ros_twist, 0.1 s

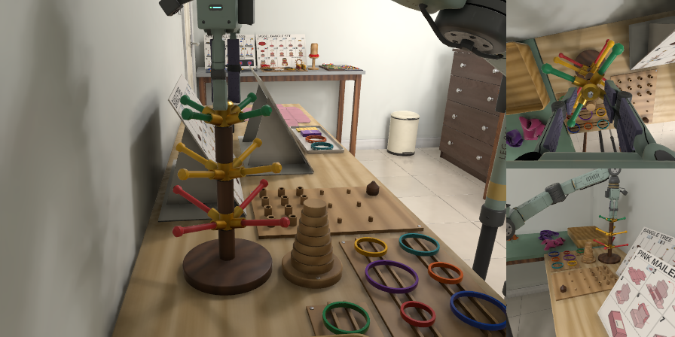R 768 -297 296, 0 0 -100, -67 -75 0, 46. Base. Camera 1105 224 399, -57 -75 -34, -80 60 0

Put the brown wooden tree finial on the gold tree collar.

twist: {linear: {x: 0.000, y: 0.002, z: 0.099}, angular: {x: 0.00, y: 0.00, z: 0.00}}
gripper: {position: 0.046}
cmd_vel: {linear: {x: 0.000, y: 0.000}, angular: {z: 0.00}}
